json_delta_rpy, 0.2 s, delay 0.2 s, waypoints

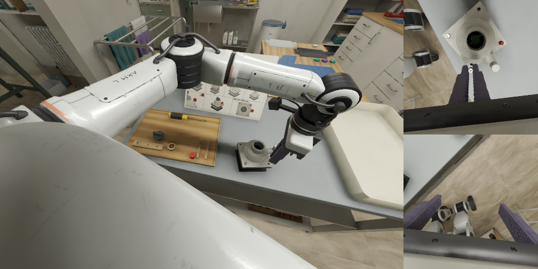R 321 -320 266, 0 0 -100, -50 -86 0, 128. L 450 -56 111, 0 1 -100, 100 6 0, 10. Base. Head 32 52. Camera 134 39 525, 52 32 -79, 53 -85 0

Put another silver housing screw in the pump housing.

{"right": {"position": {"x": 0.5, "y": 0.1, "z": 0.3}}, "left": {"position": {"x": 1.7, "y": 1.1, "z": -13.0}, "rotation": {"roll": -0.3, "pitch": -0.2, "yaw": -0.5}, "grip": 0.00}, "base": {"forward": -0.6, "left": 0.0, "turn_left": 0.0}}
